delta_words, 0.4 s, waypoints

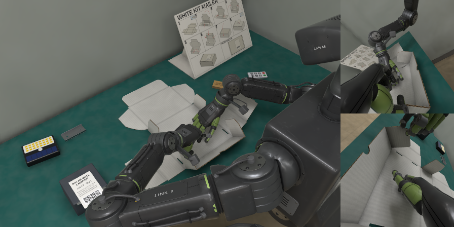R 164 982 859, 13 99 8, -89 15 -44, 0, tips 64 96 80, 23 81 105, 4 84 111, -13 78 106, -31 68 91. L 87 897 714, 19 96 22, -60 28 -75, 20, tips 21 -23 105, 17 -72 108, 6 -44 74, -10 -40 66, -21 -39 60. Base. Camera 989, 0 71 70, 100 0 0

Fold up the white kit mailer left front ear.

R right 1 down 11 tipright 2t500500500m500516505r500500500l500500500 L left 29 down 22 away 34 tipaway 3 tipright 2 open 4t492504502m500500499l501500499 B500500500
